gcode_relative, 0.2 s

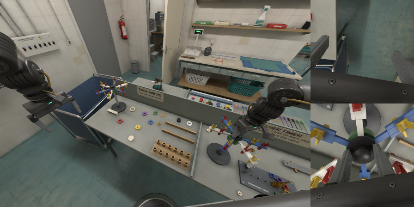R 376 -480 1121, 0 0 -100, -10 99 0, 38. L 449 353 1270, 0 0 -100, -81 59 0, 110. Base. Camera 133 -8 1625, 72 -7 -69, -10 -99 0

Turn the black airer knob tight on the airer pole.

T1 G91 G1 X-0.1 Y-0.1 Z0.5 A0.0 B0.1 C21.7 S37.7
